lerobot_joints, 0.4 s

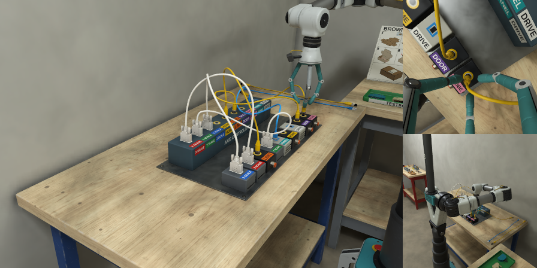R joints 101 26 -105 104 -85 77 -38, 437 -4 95, 0 0 -100, 42 -91 0, 33, tips 0 -23 200, 20 11 200, -20 12 200. Torso joints 375. Base. Camera 40 1240 532, 51 -75 -41, -82 -57 0
{"j1.pos": 100.9, "j2.pos": 26.3, "j3.pos": -105.5, "j4.pos": 104.3, "j5.pos": -84.9, "j6.pos": 77.3, "j7.pos": -38.4, "grip.pos": 19, "thumb_x.pos": 0.0, "thumb_y.pos": -22.6, "thumb_z.pos": 199.6, "index_x.pos": 20.1, "index_y.pos": 11.5, "index_z.pos": 200.0, "middle_x.pos": -19.7, "middle_y.pos": 11.9, "middle_z.pos": 199.9, "t1.pos": 375.4, "forward.pos": 0.0, "left.pos": 0.0, "turn_left.pos": 0.0}

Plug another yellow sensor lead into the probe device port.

{"j1.pos": 100.7, "j2.pos": 25.9, "j3.pos": -105.4, "j4.pos": 104.2, "j5.pos": -84.8, "j6.pos": 77.3, "j7.pos": -37.9, "grip.pos": 7, "thumb_x.pos": 0.0, "thumb_y.pos": -10.6, "thumb_z.pos": 199.6, "index_x.pos": 9.1, "index_y.pos": 5.5, "index_z.pos": 200.0, "middle_x.pos": -9.7, "middle_y.pos": 5.9, "middle_z.pos": 199.8, "t1.pos": 375.3, "forward.pos": 0.0, "left.pos": 0.1, "turn_left.pos": 0.0}
